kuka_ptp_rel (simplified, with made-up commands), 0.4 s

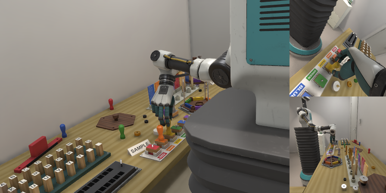R joints 35 24 59 55 -109 -107, 462 -348 85, 1 0 -100, -21 98 0, 33, tips 15 23 124, 24 70 125, 6 71 125, -10 40 66, -21 39 60. Torso joints 451. Base. Camera -100 547 546, 56 -76 -32, -82 -56 -10

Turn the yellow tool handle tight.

PTP_REL {A1 4.33, A2 -2.37, A3 -7.01, A4 -6.84, A5 -3.32, A6 -11.48}
GRIP(33.1)
